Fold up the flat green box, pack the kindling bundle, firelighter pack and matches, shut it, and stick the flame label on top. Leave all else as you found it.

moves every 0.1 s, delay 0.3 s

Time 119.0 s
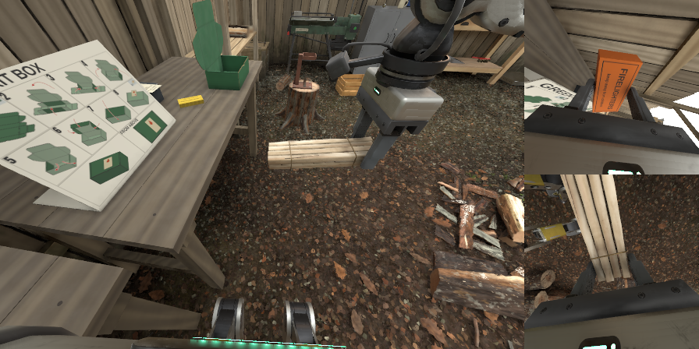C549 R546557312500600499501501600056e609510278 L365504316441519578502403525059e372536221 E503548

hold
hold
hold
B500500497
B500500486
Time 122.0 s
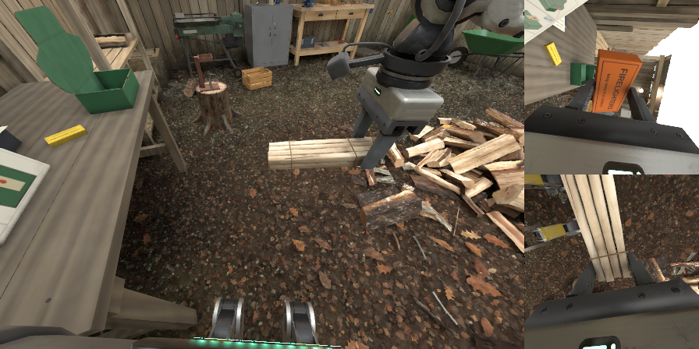C548 R546557312500600500501500600056e610510278 L365503316442517579504403524059e372536220 E503548

B539500504
B543500505
B546501505
B550501506
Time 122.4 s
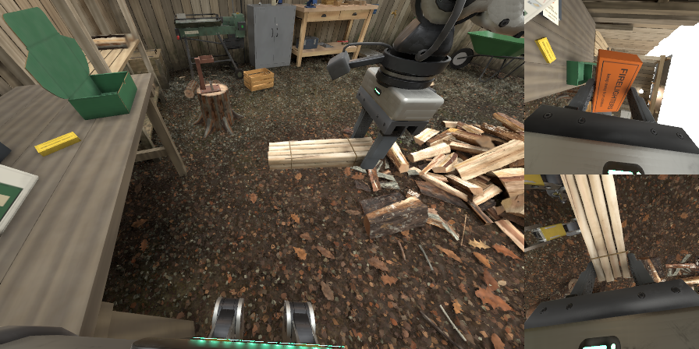C548 R546557312500600500501500600056e610510278 L365503316442517579504403524059e372536220 E503548

B553500506
B556500506
B560500507
B563500507
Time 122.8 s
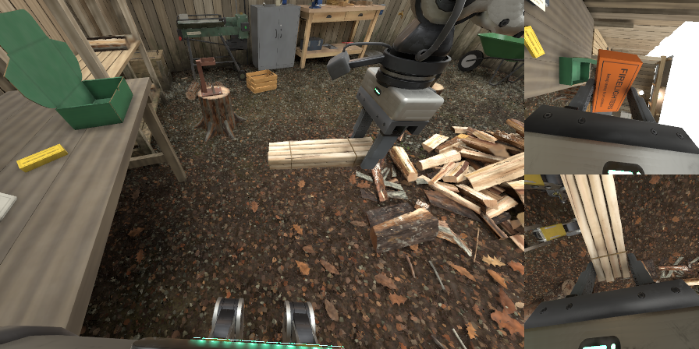C549 R546557312500600500501500600056e610510278 L365503316442517579504403524059e372536220 E503548

B565501507
B566501508
B568501508
B570500508
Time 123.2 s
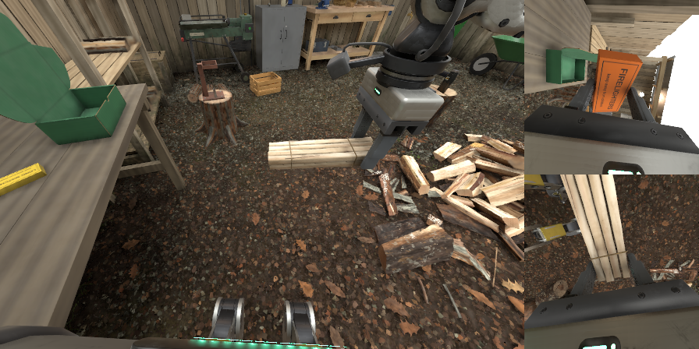C549 R546557312500600499501501600056e610510274 L365503316442517579504403524059e372536216 E503548

B572500508
B572500508
B572501508
B573501508
